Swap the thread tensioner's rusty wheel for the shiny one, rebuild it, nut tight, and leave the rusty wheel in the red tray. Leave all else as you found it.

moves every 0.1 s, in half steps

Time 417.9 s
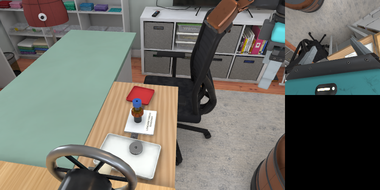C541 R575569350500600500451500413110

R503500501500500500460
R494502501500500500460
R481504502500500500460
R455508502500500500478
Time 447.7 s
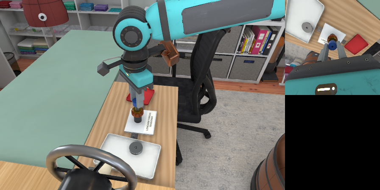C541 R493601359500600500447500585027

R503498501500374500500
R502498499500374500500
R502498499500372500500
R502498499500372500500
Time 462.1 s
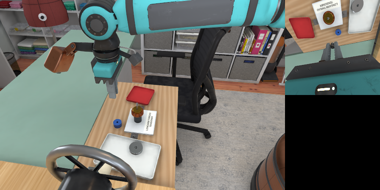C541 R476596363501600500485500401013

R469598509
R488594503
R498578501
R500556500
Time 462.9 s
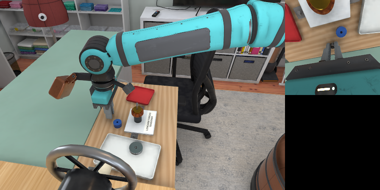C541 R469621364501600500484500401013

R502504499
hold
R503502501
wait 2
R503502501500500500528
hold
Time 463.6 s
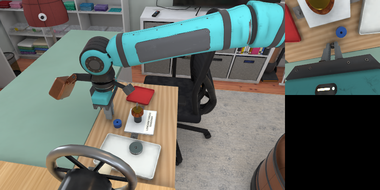C541 R469622364500600500484500401019

hold
hold
R503490501
R503478501
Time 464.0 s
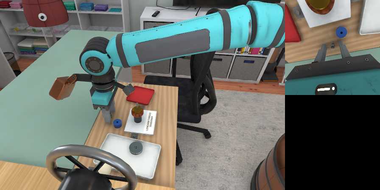C541 R469622364501600500484500401041

R503452501
R502422499
R510400498
R526392495
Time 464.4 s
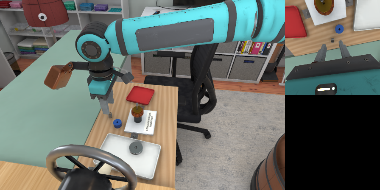C541 R469609364500600500484500401041

R552406490
R582432483
R601468477
R608500477
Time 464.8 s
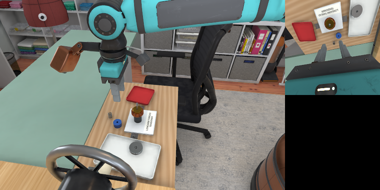C541 R480596362500600500484500401041

R584536483
R549566492
R518576496
R504560500
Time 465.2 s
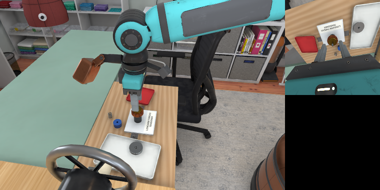C541 R493605359500600500484500401041

R503532501
R503512501
hold
hold
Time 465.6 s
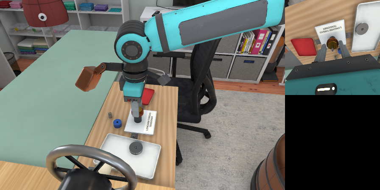C541 R493610359501600500484500401041

hold
R503500501499500503460
hold
R503498501500500500500
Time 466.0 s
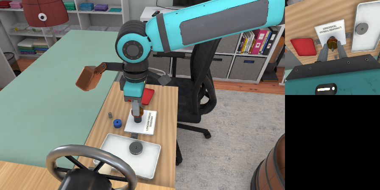C541 R493609359500600500484500401029

hold
R502498499
R503486501
R503472501
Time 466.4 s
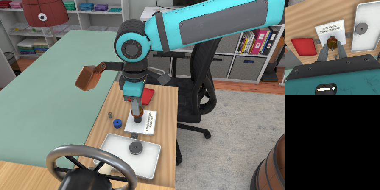C541 R493608359500600500484500401029

R503460501
R502452499
R503444501
R496440506
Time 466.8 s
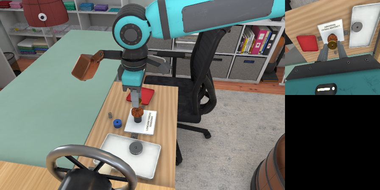C541 R493599359500600500484500401029

R472454525
R446480546
R432526558
R436564554
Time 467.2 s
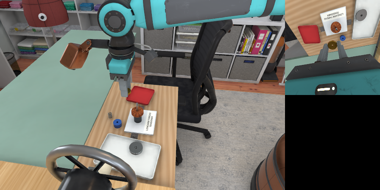C541 R483597367501600500484500401029

R459594536
R478604520
R495592509
R502572504
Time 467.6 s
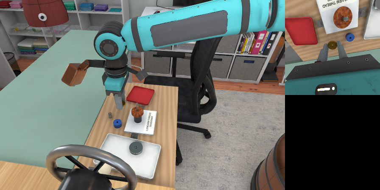C541 R479616371501600500485500401029

R503552501
R502536499
R502522499
R502512499
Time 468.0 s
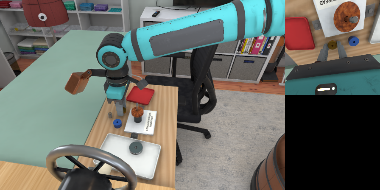C541 R479622371500600500484500401029

hold
R503502501
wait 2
R503500501500500500521
hold
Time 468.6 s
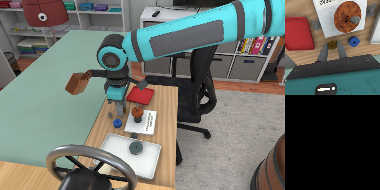C541 R479623371500600500484500401029

hold
hold
R502492499
R502480499
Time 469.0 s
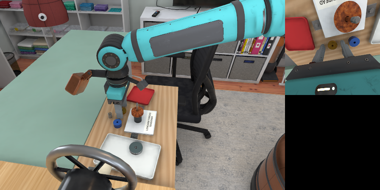C541 R479623371501600500484500401050

R502454499
R503428501
R505404498
R514394492
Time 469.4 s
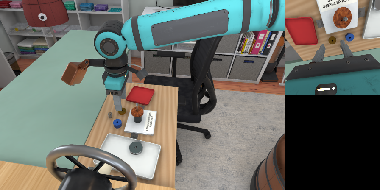C541 R479611370500600500484500401050

R532402477
R556422458
R569464448
R567512449
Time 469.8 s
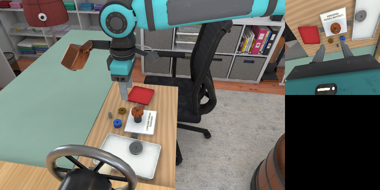C541 R487596364500600500484500401050

R548554461
R526578480
R511574495
R504556500
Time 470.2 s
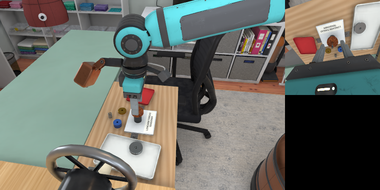C541 R493606359500600500484500401050

R503532501
hold
hold
hold
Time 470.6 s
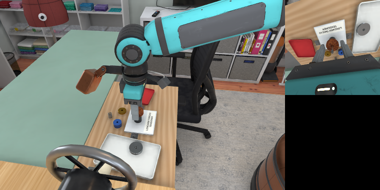C541 R493612359500600500484500401050

R503500501500500500460
R503500501500500500460
R503500501500500500460
R503500501499500503490
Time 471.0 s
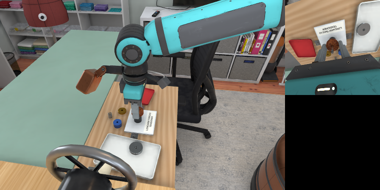C541 R493612359500600500484500401039

R503496501499500503490
R503486501500500500490
R502470499
R502456499
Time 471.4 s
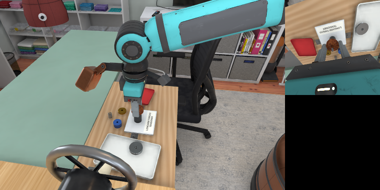C541 R493609359500600500484500401039

R502446499
R503442501
R502442505
R505442531
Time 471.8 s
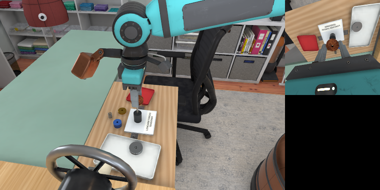C541 R493598359500600500485500401039

R507448560
R509472594
R511500613
R509530620
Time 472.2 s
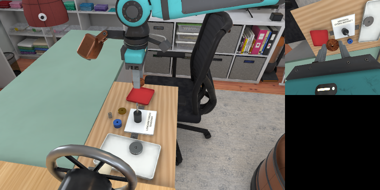C541 R494593374500600500484500401039

R509552610
R508582582
R507602551
R504598524
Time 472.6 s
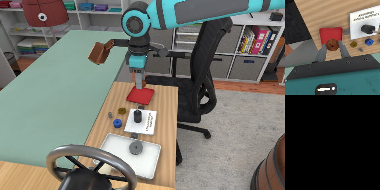C541 R495610391500600500484500401039

R503580507
R503556501
R502540499
R503524501
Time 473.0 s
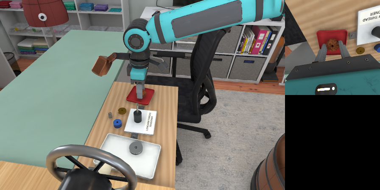C541 R496620392500600500484500401039

R502516499
hold
hold
hold
R503500501500500500513
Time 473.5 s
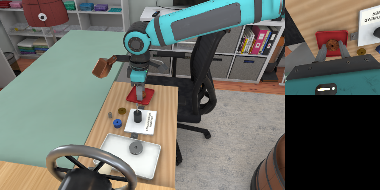C541 R496622392500600500484500401039

hold
hold
hold
R503498501
R503486501
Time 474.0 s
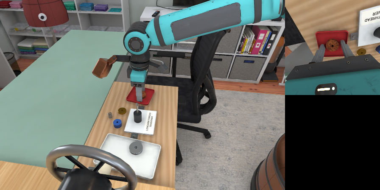C541 R496622392500600500484500401052

R503470501
R502442499
R502418499
R500400491501504502500
